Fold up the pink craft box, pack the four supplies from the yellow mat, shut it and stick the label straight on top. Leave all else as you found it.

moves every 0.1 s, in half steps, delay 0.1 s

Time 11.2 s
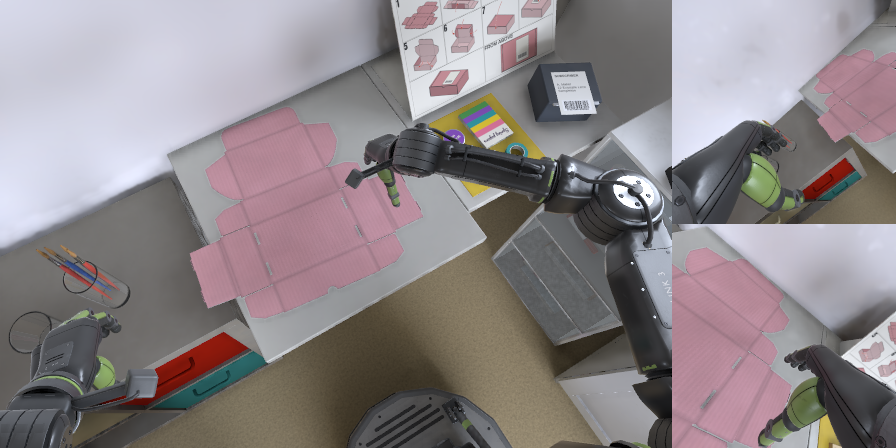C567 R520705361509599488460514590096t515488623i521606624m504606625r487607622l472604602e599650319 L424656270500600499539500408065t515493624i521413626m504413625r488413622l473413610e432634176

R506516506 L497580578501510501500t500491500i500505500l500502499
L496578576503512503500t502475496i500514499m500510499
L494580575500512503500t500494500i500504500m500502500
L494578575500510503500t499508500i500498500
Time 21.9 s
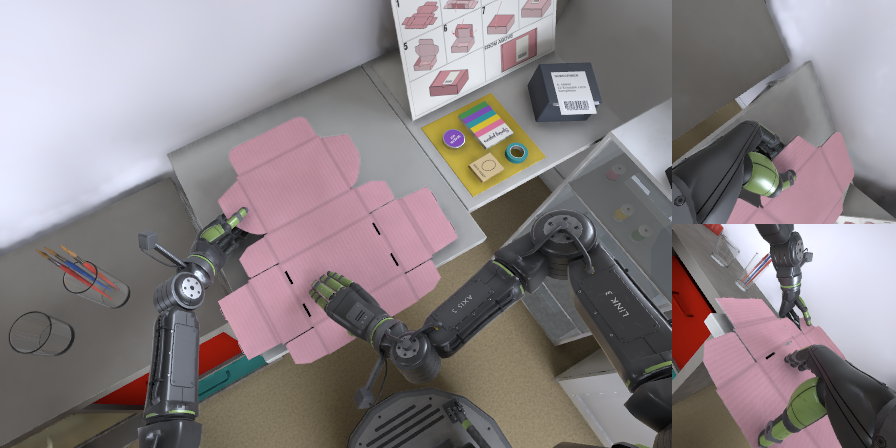C567 R497719297482594530423467555096t515487623i521606624m504607625r487607622l472604602e588669313 L448705344565508576551421465009t515466625i521443626m504441625r488441622l472438609e447669225

L501498499t500495500m500505500r500506500l500505500
Lt500500499m500505500r500506500l500505500
Rm500496500 Lm500505500l500505500
Lt500494498i500504499m500500499l500504500
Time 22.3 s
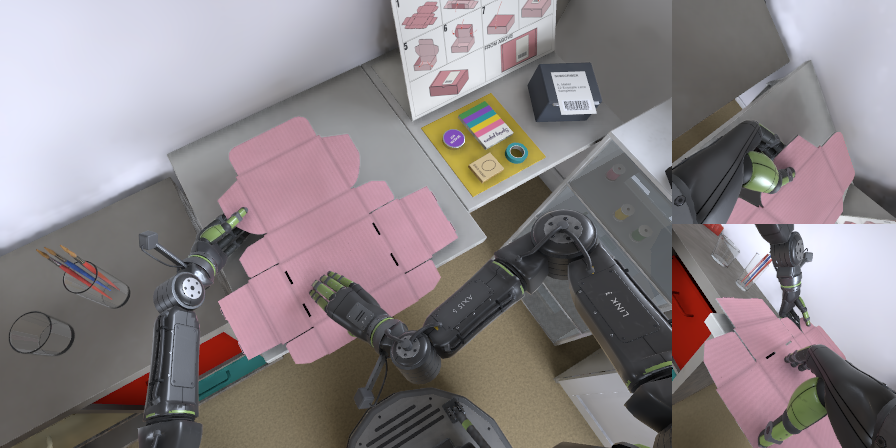C567 R497719297482594530423467555096t515487623i521606624m504607625r487607622l472604602e588669313 L448705344565508576551421465004t515464624i521442625m504446625r488447622l472444609e447669225

Lt501483495i500508497m500501498
Rm500496501 Lt503475490i499512495m500503497
Rt503507502 Lt503476490i499514495
Rt503508502 Li499515494m500504498
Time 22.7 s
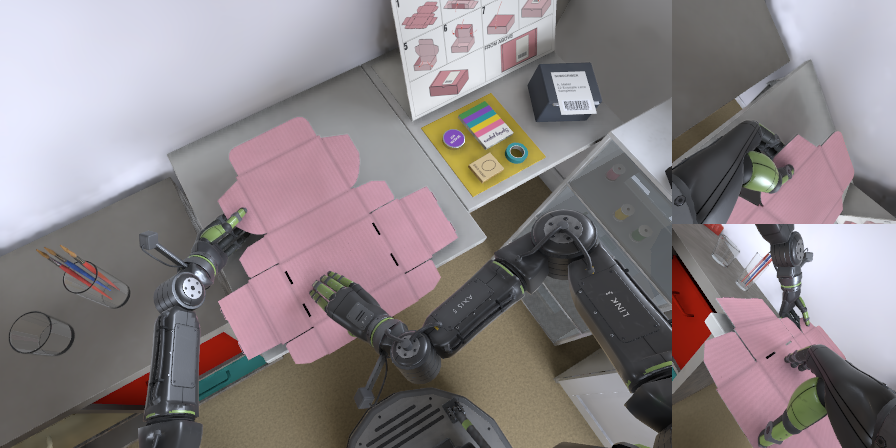C567 R497719297482594530423468555096t515488623i521606624m504606625r487607622l472604602e588669313 L448705344565508576551421465000t516459623i521442625m504449623r488449622l472447609e447669225

Lt502480491
Rm500498501 Lt502479491i499516493
Rt503508502
Rt503509502
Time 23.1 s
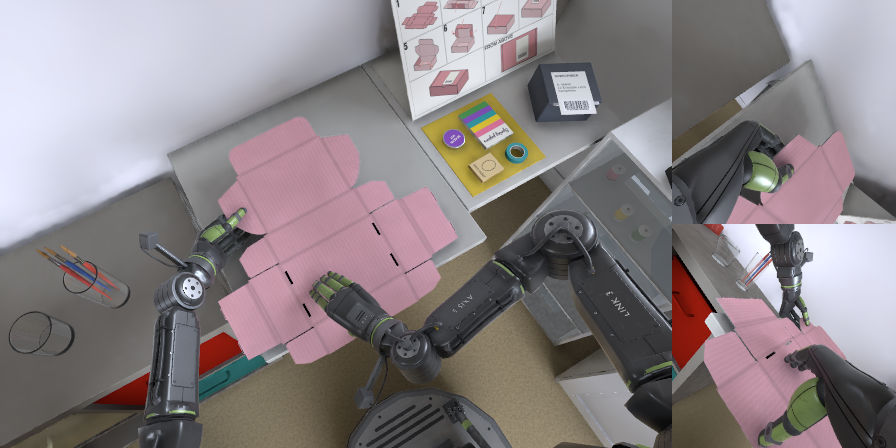C567 R497719297482594530423468555096t515488623i521606624m504605625r487607622l472604602e588669313 L448705344565508576551421466000t516459623i521443625m504449623r488449622l472447609e447669225

R503500503500504503500
R501492499499508504500t503508502m500498500
R501490487494522506500t502506501m500501500
R502490474490536507500t502503500m500502499
